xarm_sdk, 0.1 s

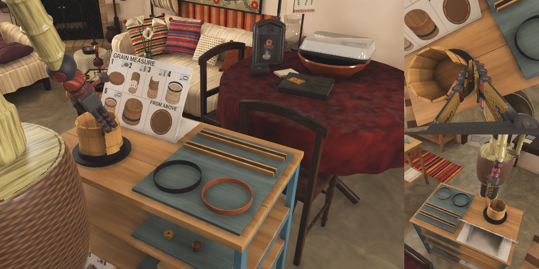R 464 99 168, 48 -1 -88, -32 -93 -16, 9. Base. Camera -274 -741 766, 72 46 -51, 53 -85 -1
arm.set_servo_cartesian([463.7, 98.7, 167.7, -169.7, -26.6, -23.5])
arm.set_gripper_position(56)
base.move(0.0, 0.0, 0.0)

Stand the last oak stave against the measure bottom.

arm.set_servo_cartesian([466.4, 106.7, 166.2, -168.8, -26.3, -21.7])
arm.set_gripper_position(0)
base.move(0.0, 0.1, 0.0)
